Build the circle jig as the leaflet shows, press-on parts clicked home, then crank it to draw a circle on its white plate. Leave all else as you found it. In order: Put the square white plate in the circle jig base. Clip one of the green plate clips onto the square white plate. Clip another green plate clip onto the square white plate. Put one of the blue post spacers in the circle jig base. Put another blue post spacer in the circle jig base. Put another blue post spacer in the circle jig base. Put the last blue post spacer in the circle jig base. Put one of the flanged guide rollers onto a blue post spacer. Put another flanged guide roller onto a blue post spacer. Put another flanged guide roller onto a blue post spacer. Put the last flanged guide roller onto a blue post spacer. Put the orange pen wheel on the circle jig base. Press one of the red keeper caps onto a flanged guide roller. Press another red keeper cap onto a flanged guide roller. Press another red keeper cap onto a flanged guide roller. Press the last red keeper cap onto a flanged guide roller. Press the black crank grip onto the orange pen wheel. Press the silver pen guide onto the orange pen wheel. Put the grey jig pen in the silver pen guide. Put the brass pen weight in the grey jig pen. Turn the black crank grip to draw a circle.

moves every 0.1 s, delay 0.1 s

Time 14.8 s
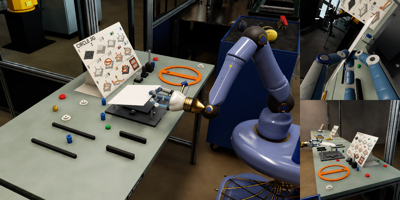C532 R504650507410500544500600500000t500490647i505504646m494504646e603591513

R512500536e515492513
R511503534
R509507530
R507513522
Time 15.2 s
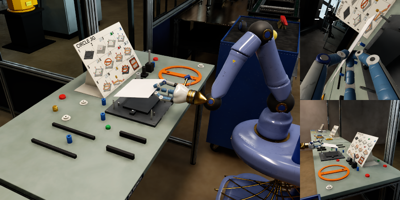C532 R509651522410500544500600500000t500490647i505504646m494504646e610588518

R505517515
R502518508
R501515503
R500509501
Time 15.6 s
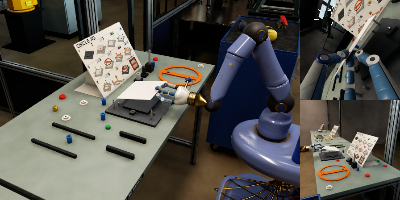C532 R511659528410500544500600500000t500490647i505504646m494504646e606590521

R500503500
hold
hold
R500505501500500499500
R500512501499500498500
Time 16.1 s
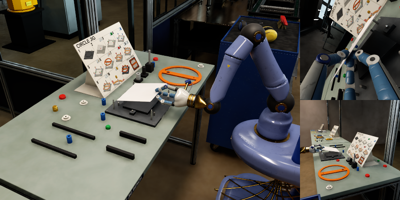C532 R511660528410500544500600500000t500490647i505504646m494504646e604591522

R500515501498500498500
R500514501498500497500
R500511501497500493500
R500508501495500489500
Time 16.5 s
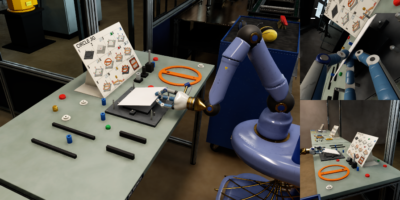C532 R511666529410504544504600498000t500490647i505504646m494504646e601593523

R500506501493500487500
R500506500493500486500
R500506500493500486500
R500505500494500488500
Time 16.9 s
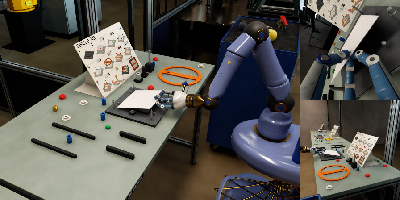C532 R511670529413525543522597489000t500491646i505503646m494503645e608589522

R500502499496500493500
hold
hold
hold
